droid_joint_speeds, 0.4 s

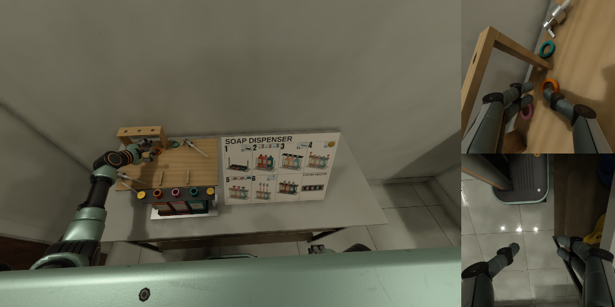R joints -58 31 134 17 -72 22, 129 -303 818, 0 0 -100, 100 0 0, 59, tips 0 -39 145, 12 38 146, -12 38 146. L joints 12 23 72 54 -42 -13, 637 348 854, 72 -27 -64, -69 -27 -67, 14, tips 0 16 146, 12 -15 147, -12 -15 147. Torso joints 796. Base. Camera 122 -3 1545, 56 -3 -83, -5 -100 0

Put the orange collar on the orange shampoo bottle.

[0.00, 0.00, 0.00, 0.00, 0.00, 0.00, 0.52, 0.000, 0.000, 0.000, 0.000, 0.000, 0.000, 0.000, 0.000, 0.000, 0.07, -0.05, -0.13, 0.01, 0.03, -0.08, 0.89, 0.000, 0.000, 0.000, 0.000, 0.000, 0.000, 0.000, 0.000, 0.000, 0.000, 0.000, 0.000, 0.000]
